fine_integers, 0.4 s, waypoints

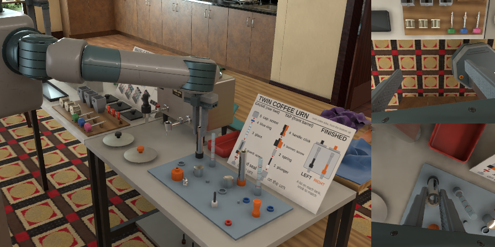R 642 -309 124, 0 0 -100, 12 -99 0, 24. L 420 472 431, 0 0 -100, 0 -100 0, 128. Base. Camera -402 -1267 790, 65 64 -41, 71 -71 1
64160,-30940,12395,-31328,-1925,-2,2441,42015,47233,43109,31410,21,-37,12800,0,0,0

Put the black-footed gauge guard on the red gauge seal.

64382,-29857,21767,-31317,-2031,59,0,41966,47195,43146,31419,20,-31,12800,-3,2,1
